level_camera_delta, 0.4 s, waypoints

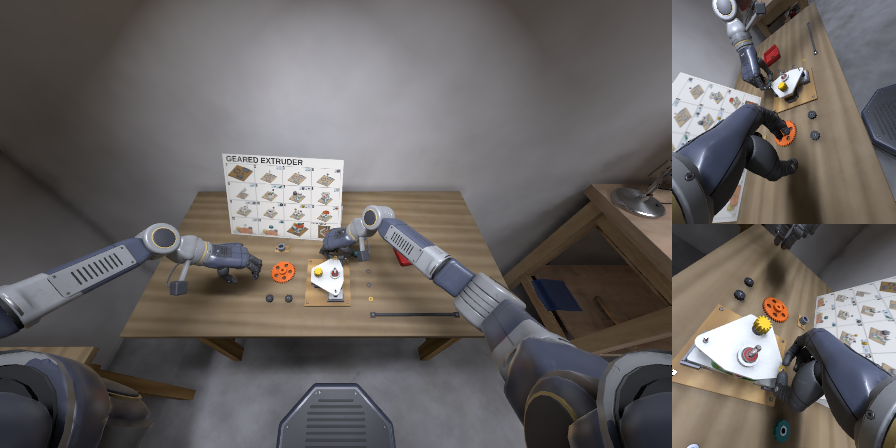R -2 677 418, 0 100 0, -99 0 16, 3, tips 18 33 107, 18 58 108, 7 44 67, -10 42 60, -21 40 54. L -258 606 311, 1 100 0, -94 1 -35, 39, tips 15 -20 124, 23 -74 125, 6 -74 125, -10 -40 66, -22 -39 59. Base. Head 0 50. Camera 733, 0 77 64, 100 0 0

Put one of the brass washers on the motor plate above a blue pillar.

R500502500500500500497t500502499i500497498m500500500r500499500l500500499 L500500500500500500499t500500500i500499500m500500500r500500500l500500500 B500500500
